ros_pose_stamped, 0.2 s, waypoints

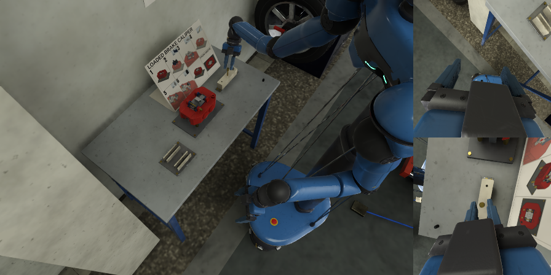R 387 -546 108, 15 48 -86, 96 -29 0, 24. L 369 250 203, 48 0 -88, 0 -100 0, 94. Base. Camera 471 532 1274, 2 -48 -88, -100 -1 -2
right_pose: {position: {x: 0.3872, y: -0.5457, z: 0.1083}, orientation: {x: -0.776, y: -0.575, z: -0.209, w: 0.154}}
right_gripper: {position: 0.0238}
left_pose: {position: {x: 0.3692, y: 0.2503, z: 0.2029}, orientation: {x: 0.969, y: -0.001, z: 0.249, w: 0.000}}
left_gripper: {position: 0.0940}
base: {forward: 0.0000, left: 0.0000, turn_left: 0.000}

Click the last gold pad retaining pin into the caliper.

right_pose: {position: {x: 0.3874, y: -0.5453, z: 0.1044}, orientation: {x: -0.776, y: -0.575, z: -0.209, w: 0.153}}
left_pose: {position: {x: 0.3691, y: 0.2502, z: 0.2029}, orientation: {x: 0.969, y: -0.001, z: 0.249, w: 0.000}}
base: {forward: 0.0001, left: -0.0001, turn_left: 0.000}
